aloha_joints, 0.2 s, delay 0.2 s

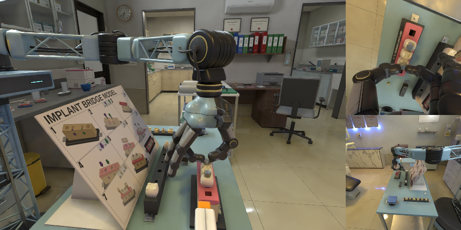R joints -30 92 -88 69 91 87 119, 898 -40 965, 0 0 -100, -93 -37 0, 8, tips 0 -18 157, 30 96 176, 0 13 159, -30 98 175. Torso joints 643. Camera 917 -481 1224, -23 93 -29, 97 23 -1
[-0.532, 1.610, -1.541, 1.209, 1.596, 1.526, 2.084, 0.05, 0.000, -0.018, 0.157, 0.030, 0.096, 0.176, 0.000, 0.013, 0.159, -0.030, 0.098, 0.175, 0.643]

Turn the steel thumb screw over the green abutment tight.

[-0.533, 1.612, -1.533, 1.210, 1.595, 1.516, 2.589, 0.00, 0.000, -0.005, 0.150, 0.030, 0.094, 0.176, 0.000, -0.007, 0.146, -0.030, 0.095, 0.176, 0.644]
